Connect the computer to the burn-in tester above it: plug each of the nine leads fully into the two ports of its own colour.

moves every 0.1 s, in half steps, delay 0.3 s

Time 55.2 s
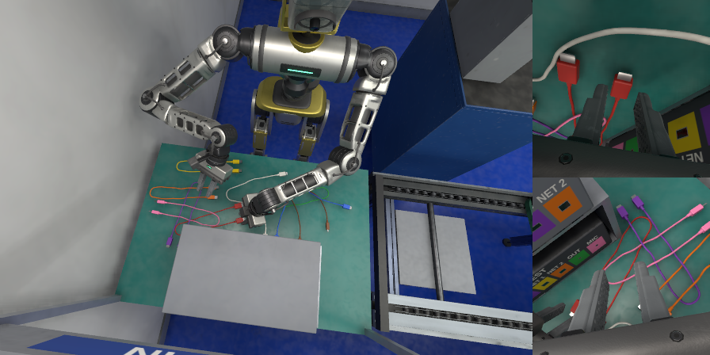C570 R457696309465577446416500555027e418671377 L486737295459591491528503404028e572685336

L496508499
hold
hold
L500500500500500500472
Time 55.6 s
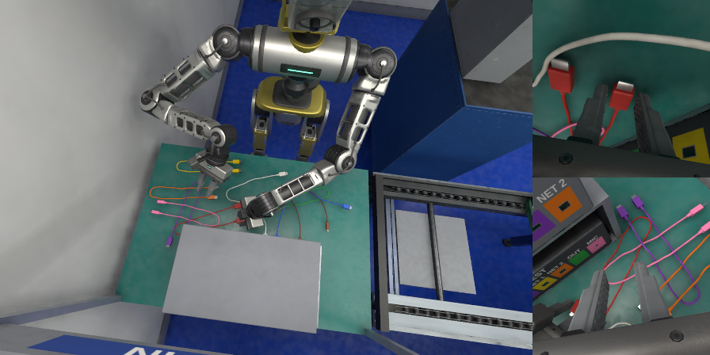C570 R457696309465577446416500555027e418671377 L485740295458591492528504404028e569685337

hold
hold
hold
hold
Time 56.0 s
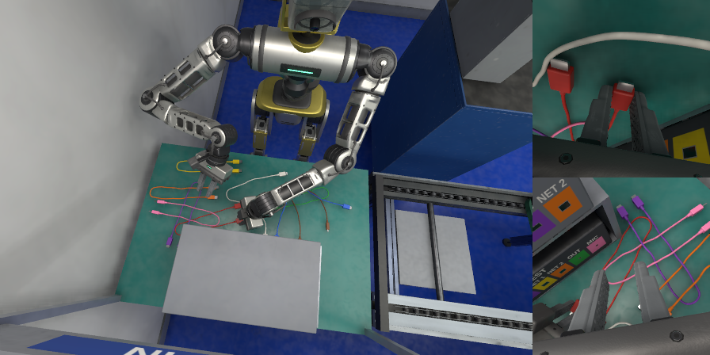C570 R457696309465577446416500554027e418671377 L485740295459591492528504404019e569685337

hold
L508478508
L517454518500504500500
L530436538500520500500
L537428555500538500500
L545432569500546500500
L551440578500548500500
